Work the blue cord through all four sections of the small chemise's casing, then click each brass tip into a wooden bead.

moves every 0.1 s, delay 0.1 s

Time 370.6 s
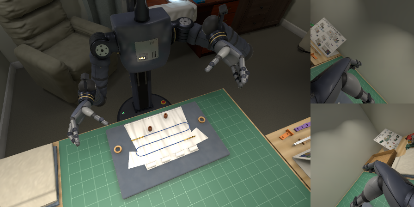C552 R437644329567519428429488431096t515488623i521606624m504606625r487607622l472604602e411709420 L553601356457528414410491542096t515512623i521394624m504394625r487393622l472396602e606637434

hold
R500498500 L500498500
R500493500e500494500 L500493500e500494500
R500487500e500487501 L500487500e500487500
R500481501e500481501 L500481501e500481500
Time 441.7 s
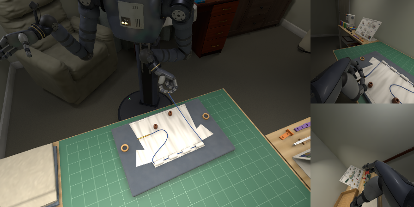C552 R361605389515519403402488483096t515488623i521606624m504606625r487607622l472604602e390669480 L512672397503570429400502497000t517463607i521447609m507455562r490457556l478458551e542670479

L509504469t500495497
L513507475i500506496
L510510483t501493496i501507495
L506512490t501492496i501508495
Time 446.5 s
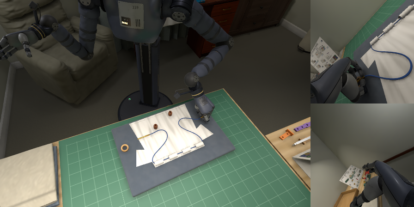C552 R361604389515519403402488482096t515488623i521606624m504606625r487607622l472604602e390669480 L559698377520598496453512588004t517468607i519443608m507455562r490457556l478458551e591642461

L500500500501500499500m499502508r500502507l500501503
L500499500504501495500m499500506r500500504l501502503
L499499499508502491500m499500505r500500504l501502503
L499500499511502488500i500500499m500500502r500500502l501502503
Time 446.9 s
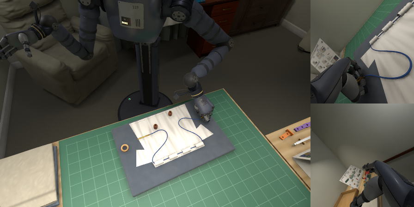C552 R361604389515519403402488482096t515488623i521606624m504606625r487607622l472604602e390669480 L559698377525597500455511589004t517467607i518439609m506457571r490459562l478461556e591643459

L499501499511501488500m500500502r500500502l500500502
L499501499511501488500r500500502
L499501500511501488500r500500502l500499501
L499501500510501488500r500501501l500499501
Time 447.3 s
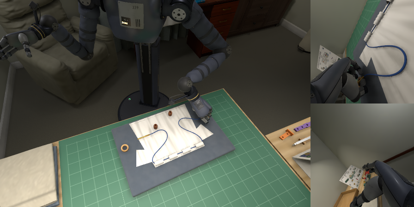C552 R361604389515519403402488483096t515488623i521606624m504606625r487607622l472604602e390669480 L559698377542589515458505591004t518467607i518439608m506457574r490459565l478462558e587647450

L499501499510501489500r500501501
L500500499506501493500
hold
Ll501500501
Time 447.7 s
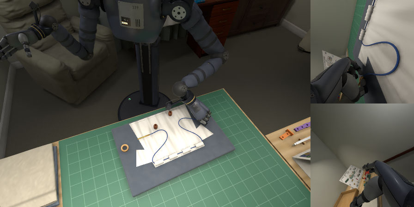C552 R361605389515519403402488483096t515488623i521606624m504606625r487607622l472604602e390669480 L559698377554581524460500592004t518467607i518439608m506457574r490460566l478461559e582650444

L500500501500500500500t500496500i500504500
Lt500495500i500505500
Lt500496500
Li501505500
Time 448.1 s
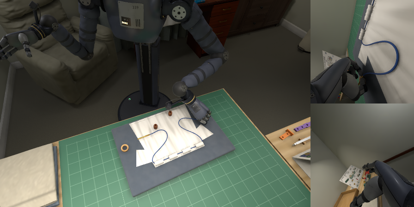C552 R361604389515519403402488482096t515488623i521606624m504606625r487607622l472604602e390669480 L559698378554581524460500592000t518463607i518442608m506457574r490460566l479461560e582650444

Lt500499500i501505500
Lt500501500i500501500
Lt500500498i500502498r500500499l500500499
Lt501496496i501504496m500500497r500500497l500500497
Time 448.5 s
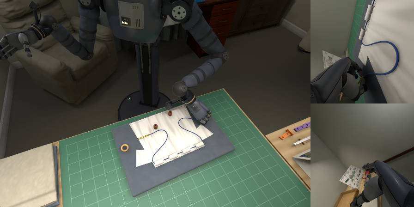C552 R361604389515519403402488482096t515488623i521606624m504606625r487607622l472604602e390669480 L559698377554581523460500592000t517463607i519445608m506457574r490460566l479461560e582650444

L500499500t501494496i501506496
L500497500m500500497r500500497
L500494500t501493497i501506497m500500497r500500497l501499498
L500491500m500500497l501499498
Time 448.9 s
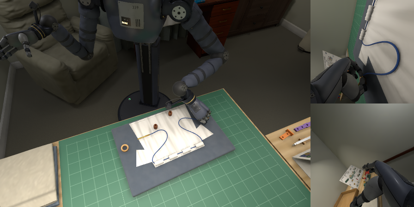C552 R361604389515519403402488482096t515488623i521606624m504606625r487607622l472604602e390669480 L559697377554581524460500592000t518463605i519446607m506457571r490460563l479461557e583650444

L500489500t501496498i501504498m500500497r500500497l501499498
L500489500t500498499i500502499m500500497r500500497l500500498
L500489500m500500497l500500498
L500493500r500499498
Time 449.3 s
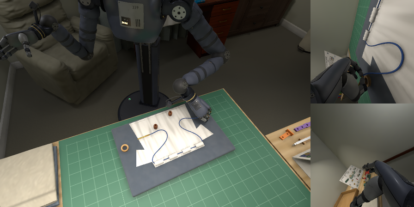C552 R361604389515519403402488482096t515488623i521606624m504606625r487607622l472604602e390669480 L559693378554581523460500592000t518463606i519446607m506457567r490460560l479460554e583649443

Lt500497499i500503499m500499498l500499499
hold
Lr499499499l500499499
L499499500t501495498i501505498e502498497
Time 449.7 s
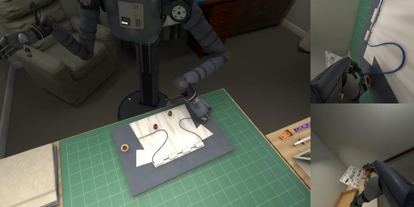C552 R361604389515519403402488482096t515488623i521606624m504606625r487607622l472604602e390669480 L559691378554581523460500592000t518463606i519446608m506456565r490459558l479459553e584649443

L496495501499499501500i501505497m500500499r500499499
L493490501496498502500t501494497i501506497m500499499r500499499l500500499
L491487502493495504500
L490486503490493506500m500499499r500499499
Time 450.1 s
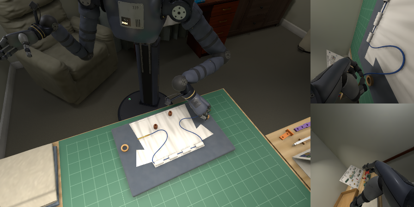C552 R361604389515519403402488482096t515488623i521606624m504606625r487607622l472604602e390669480 L558689378552582522459502591000t518463606i519446608m506455564r490458557l478459552e584649442

L489487503487491507500m500500499r500499499
L488488502486491508500
L488490503486491508500
L489491503486491508500
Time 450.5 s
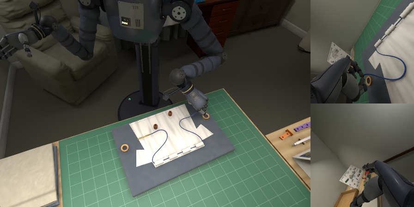C552 R361604389515519403402488482096t515488623i521606624m504606625r487607622l472604602e390669480 L552683378539592510445514583000t518463606i519446608m506455563r490457556l478459551e581652445

L488493503487491508500
L488494503487491508500
L488495502486491507500
L488496502486490507500e479517518
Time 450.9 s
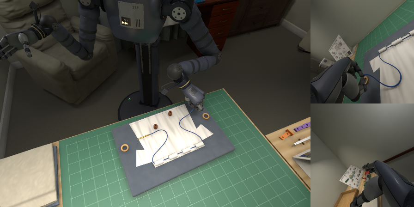C552 R361604389515519403402488482096t515488623i521606624m504606625r487607622l472604602e390669480 L547681379528596497434521572000t518463606i519446608m506455563r490457556l478459551e577656450

L488496503486491508500e469521526
L489496503486491508500e466520529
L489497503486491508500t501493497e473514523
L488497503486491508500
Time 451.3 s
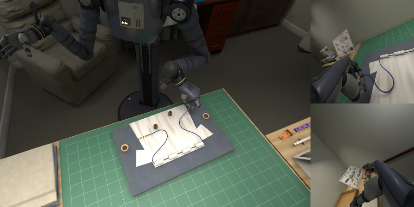C552 R361604389515519403402488483096t515488623i521606624m504606625r487607622l472604602e390669480 L541679380516596478420526554000t518463606i519446608m506455563r490457556l478459551e565664460

L489497503486491507500i501507496
L488497502486491508500
L487498503486491508500
L487497503486491508500t501495497i501505497l500499499
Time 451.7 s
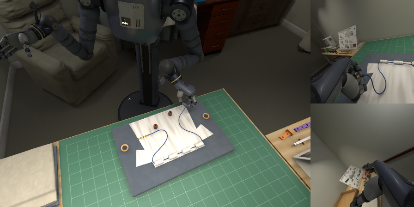C552 R361604389515519403402488483096t515488623i521606624m504606625r487607622l472604602e390669479 L535677380509591460411525537000t518463606i519446608m506455563r490457556l478459551e558668467

L487498503486491508500e485503510
L487498502486490508500e486503509
L487498502486491508500
L486498503486491508500
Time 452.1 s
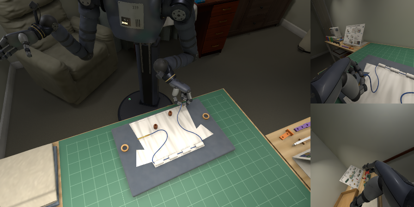C552 R361604389515519403402488483096t515488623i521606624m504606625r487607622l472604602e390669480 L529676381505581442404519519000t518463606i519446608m506455563r490457556l478458551e551669472

L485498503486491508500
L483498503487491508500
L482499503487492507500
L483500503488492507500
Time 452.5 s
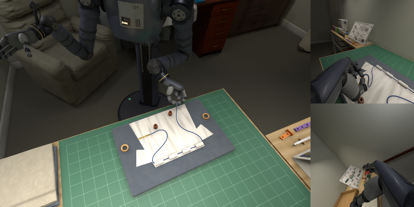C552 R361604389515519403402488483096t515488623i521606624m504606625r487607622l472604602e390669480 L522674382505569427400509502000t518463606i519446608m506455563r490457556l478458551e542670477

L486505503492494505500e488501502
L489509502495497503500
L494510500
L499510500
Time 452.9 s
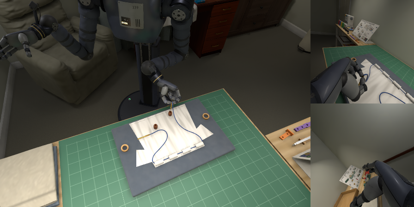C552 R361604389515519403402488483096t515488623i521606624m504606625r487607622l472604602e390669480 L517677382506560421400503494000t518463606i519446608m506455563r490457556l478458551e537671478

L501506500500500500500
hold
L500500500
hold
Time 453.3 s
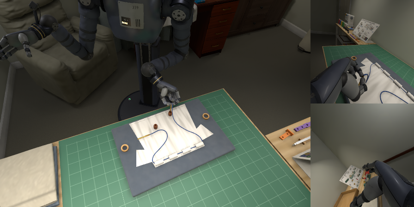C552 R361604389515519403402488482096t515488623i521606624m504606625r487607622l472604602e390669480 L517679382506560420400503494000t518463606i519446608m506455563r490457556l478458551e537671479

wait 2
L500501501
L500503501
L500505501500500499500
L500505501
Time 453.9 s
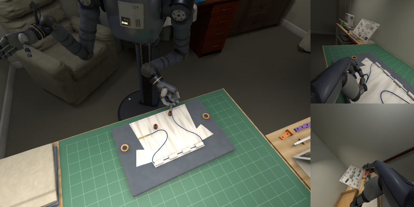C552 R361604389515519403402488482096t515488623i521606624m504606625r487607622l472604602e390669480 L517680383506560420400503494000t518463606i519446608m506455563r490457556l478458551e537670479

L500505500
L500504500
L500505500
L500505500t499494497i501506496
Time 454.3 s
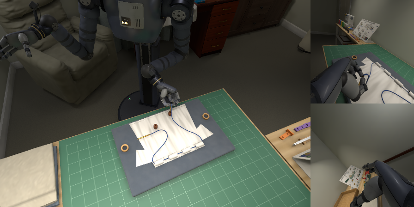C552 R361604389515519403402488483096t515488623i521606624m504606625r487607622l472604602e390669480 L517681383507560420400503494000t519463606i519446608m506455563r490457556l478458551e537670480

Lt499492497i501507496
L500503500t499491496i502508495
Lt500492497i502507496
Lt500496498i501505497
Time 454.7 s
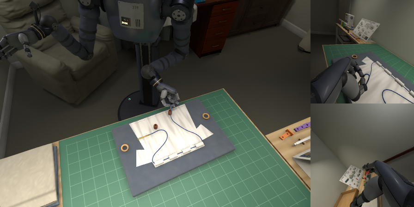C552 R361605389515519403402488482096t515488623i521606624m504606625r487607622l472604602e390669480 L517682383507560420400503494000t518462606i520446608m506455563r490457556l478458551e538670480

hold
hold
hold
hold
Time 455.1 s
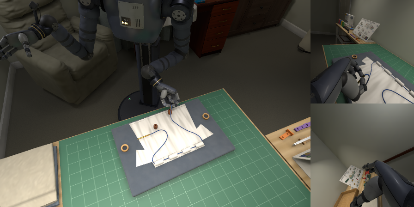C552 R361604389515519403402488482096t515488623i521606624m504606625r487607622l472604602e390669480 L517682383507560420400503494000t518463606i519446608m506455563r490457556l478458551e538670480

hold
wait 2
L501502500
L501504500
L500505500
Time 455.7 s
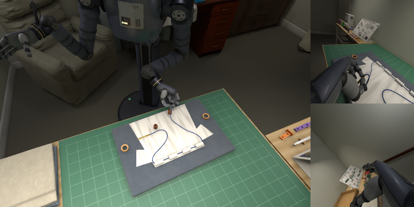C552 R361604389515519403402488482096t515488623i521606624m504606625r487607622l472604602e390669480 L517683383507560420400503494000t518463606i519446608m506455563r490457556l478458551e538670480

L500507500t500495498i501506497
L500508500t499494497i501507496
L500507501500500500500t500493497
L500505501t500492496i502508495
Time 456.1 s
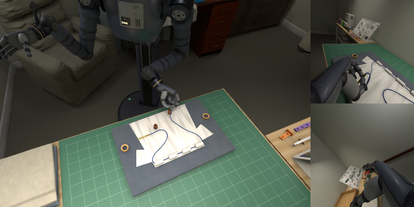C552 R361604389515519403402488483096t515488623i521606624m504606625r487607622l472604602e390669480 L517684383507560420400503494000t519462606i519447607m506455562r490457556l478458551e538670480

Lt500491496i502509495
Li502510494
hold
hold
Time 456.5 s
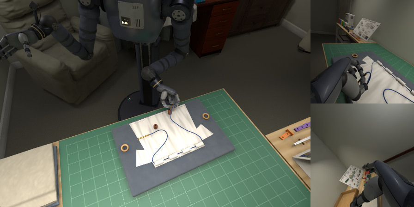C552 R361604389515519403402488482096t515488623i521606624m504606625r487607622l472604602e390669480 L517685383507559420400503494000t520462606i521447607m506455562r490457556l478458551e538670480

hold
hold
hold
hold
hold
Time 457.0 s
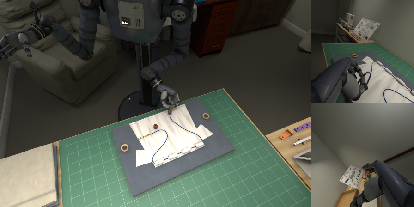C552 R361604389515519403402488482096t515488623i521606624m504606625r487607622l472604602e390669480 L517685383507559420400503494000t520461605i519447607m506455562r490457556l478458551e538670480

L500502500
L500500499
L500499498
L500499497
L500499496t498495498i501507496
L500499496t498498499i501505497
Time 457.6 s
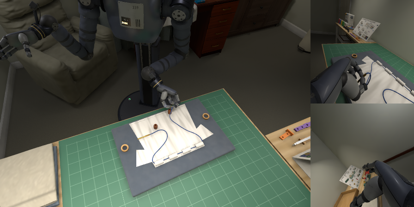C552 R361604389515519403402488482096t515488623i521606624m504606625r487607622l472604602e390669480 L517685382507560420400503494000t519461606i519447607m506455562r490457556l478458551e538670480

hold
L500500499
hold
hold
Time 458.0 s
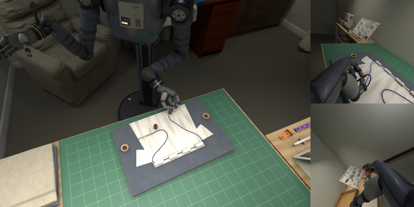C552 R361604389515519403402488482096t515488623i521606624m504606625r487607622l472604602e390669480 L517684381507560420400503494000t517462606i519447608m506455562r490457556l478458551e537671479

L499500499
L498499498
L498499498
L498498498
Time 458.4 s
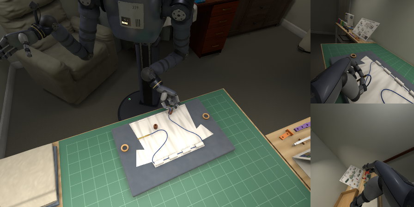C552 R361604389515519403402488482096t515488623i521606624m504606625r487607622l472604602e390669480 L516684380507560420400503494000t517462606i519447608m506455562r490457556l478458551e537671478

L499497498e501501495
L500495499
L501493499
L501492499
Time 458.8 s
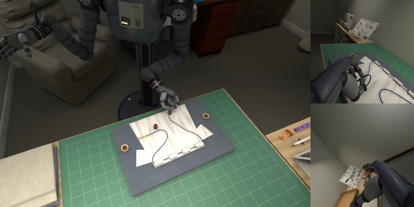C552 R361604389515519403402488482096t515488623i521606624m504606625r487607622l472604602e390669480 L516683379507560420400503494000t517462606i519447608m506455562r490457556l478458551e537671477

L501494499
hold
L500500500
hold
